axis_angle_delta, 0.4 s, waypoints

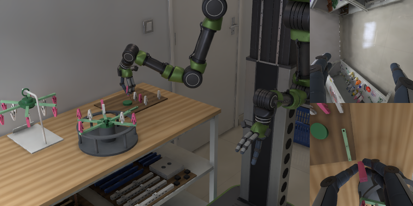R 347 -601 157, 0 10 -100, 1 100 10, 5, tips 0 -12 144, 12 11 146, -12 11 146. L 431 220 124, 71 1 -71, -71 0 -71, 126, tips 0 75 145, 12 -74 147, -12 -74 147. Base. Camera 1574 922 955, -62 -67 -41, -71 70 -5

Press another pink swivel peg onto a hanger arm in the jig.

right position: 8.4 9.6 1.0; rotation: 0.61 -0.34 0.71 0.7; gripper: 0.0; thumb: 0.0 1.4 -0.6; index: 0.0 -1.3 -0.5; middle: 0.0 -1.4 -0.6
left position: 0.0 0.0 0.0; rotation: -0.89 -0.25 -0.37 0.1
base: 0.0 0.0 0.0
